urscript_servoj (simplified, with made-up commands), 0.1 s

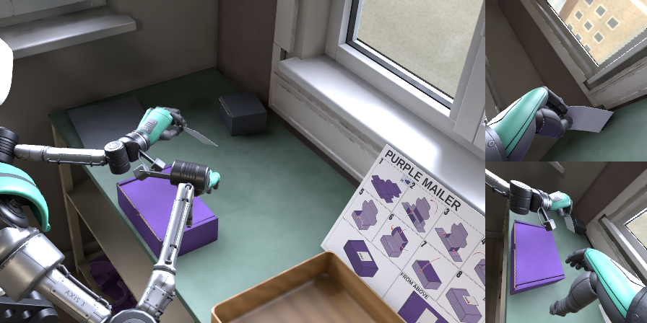R joints 46 51 -32 119 69 -71 -4, 496 -137 170, 5 6 -100, 64 76 8, 86, tips 15 -4 124, 21 98 125, 4 97 125, -12 98 122, -28 98 106. L joints 35 25 -47 105 -54 -73 80, 623 152 160, 76 29 -58, -52 -24 -82, 0, tips 15 -42 123, 21 -53 125, 4 -52 125, -13 -49 120, -27 -50 109. Torso joints 192. Base. Camera -32 -1057 1141, 45 64 -62, 83 -55 5
right: servoj([0.8073, 0.8944, -0.5499, 2.0724, 1.2094, -1.2457, -0.0703])
right: rq_move(25)
right: set_thumb([0.015, -0.004, 0.124])
right: set_index([0.021, 0.098, 0.125])
right: set_middle([0.004, 0.097, 0.125])
right: set_ring([-0.012, 0.098, 0.122])
right: set_little([-0.028, 0.098, 0.106])
left: servoj([0.6025, 0.4277, -0.8216, 1.8348, -0.9382, -1.2699, 1.3903])
left: rq_move(255)
left: set_thumb([0.015, -0.042, 0.123])
left: set_index([0.021, -0.053, 0.125])
left: set_middle([0.004, -0.052, 0.125])
left: set_ring([-0.013, -0.049, 0.120])
left: set_little([-0.027, -0.050, 0.109])
set_torso([0.192])
set_base([0.000, 0.000, 0.0000])

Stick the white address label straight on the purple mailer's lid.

right: rq_move(26)
left: servoj([0.5570, 0.3425, -0.8913, 1.8818, -1.0502, -1.3911, 1.3570])
left: set_thumb([0.016, -0.053, 0.118])
left: set_index([0.020, -0.045, 0.122])
left: set_middle([0.004, -0.047, 0.123])
set_base([0.000, 0.000, -0.0001])
